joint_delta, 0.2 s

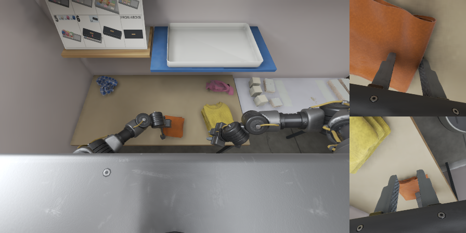R joints 51 46 -104 122 -34 -50 65, 341 -193 911, 26 26 -93, -93 34 -16, 30. L joints 18 10 -48 73 -29 -58 73, 453 63 778, 25 -15 -96, 7 99 -13, 38. Torso joints 942. Base. Head 0 64. Camera 112 0 1617, 44 0 -90, 0 -100 0

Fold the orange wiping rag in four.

R500500500500500501500500 L500498499495502507499497 B500500500 E500500
